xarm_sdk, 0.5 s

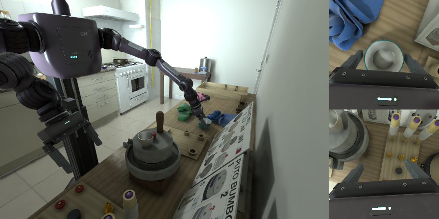R 505 -291 224, 49 13 -87, 26 -97 0, 110. L 691 421 44, 50 16 -85, 31 -95 0, 110. Base. Camera 887 -483 537, -45 79 -42, 87 49 1
right.set_servo_cartesian([505.1, -291.0, 223.5, 179.8, -30.1, 15.0])
right.set_gripper_position(850)
left.set_servo_cartesian([690.8, 420.9, 43.8, 179.8, -31.8, 18.4])
left.set_gripper_position(847)
base.move(0.0, 0.0, 0.0)

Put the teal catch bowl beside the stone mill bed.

right.set_servo_cartesian([505.0, -291.0, 223.6, 179.8, -30.1, 14.9])
left.set_servo_cartesian([690.2, 420.5, 43.6, 179.8, -31.7, 18.3])
left.set_gripper_position(464)
base.move(0.0, 0.1, 0.0)
